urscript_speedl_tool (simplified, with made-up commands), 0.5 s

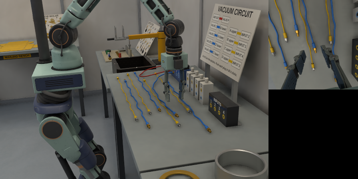R 146 472 1210, 0 100 0, 96 0 29, 50. Base. Camera 564, -2 34 94, 100 5 0

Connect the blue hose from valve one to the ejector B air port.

speedl(in_tool([0.042, 0.007, 0.075, 0.00, 0.00, 0.00]), a=5)
rq_move(236)
set_base([0.000, 0.000, 0.000])
